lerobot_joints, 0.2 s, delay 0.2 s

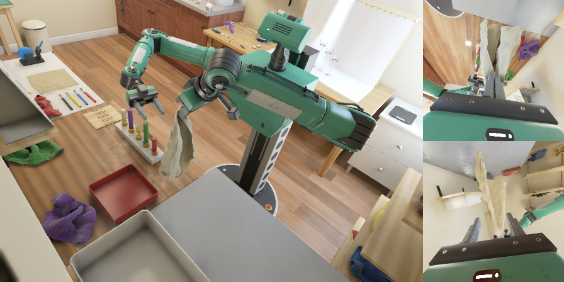R joints 99 61 -98 106 -11 37 -78, 593 -141 1131, 15 97 -17, -99 16 1, 60. L joints 125 28 -97 75 134 -81 145, 630 62 1278, 5 -50 -87, 100 8 1, 2. Torso joints 584. Base. Camera 1036 499 1727, -58 -46 -67, -71 69 14
{"right_j1.pos": 99.0, "right_j2.pos": 60.8, "right_j3.pos": -97.6, "right_j4.pos": 106.0, "right_j5.pos": -11.0, "right_j6.pos": 36.9, "right_j7.pos": -78.2, "right_grip.pos": 54, "left_j1.pos": 124.6, "left_j2.pos": 28.0, "left_j3.pos": -97.5, "left_j4.pos": 75.1, "left_j5.pos": 134.4, "left_j6.pos": -81.4, "left_j7.pos": 144.6, "left_grip.pos": 2, "t1.pos": 583.8, "forward.pos": 0.0, "left.pos": 0.0, "turn_left.pos": 0.0}

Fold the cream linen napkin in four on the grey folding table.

{"right_j1.pos": 99.0, "right_j2.pos": 60.8, "right_j3.pos": -97.6, "right_j4.pos": 106.0, "right_j5.pos": -11.0, "right_j6.pos": 36.9, "right_j7.pos": -78.1, "right_grip.pos": 54, "left_j1.pos": 123.5, "left_j2.pos": 26.5, "left_j3.pos": -96.2, "left_j4.pos": 72.1, "left_j5.pos": 135.0, "left_j6.pos": -86.1, "left_j7.pos": 132.3, "left_grip.pos": 0, "t1.pos": 583.5, "forward.pos": -0.1, "left.pos": 0.2, "turn_left.pos": 0.0}
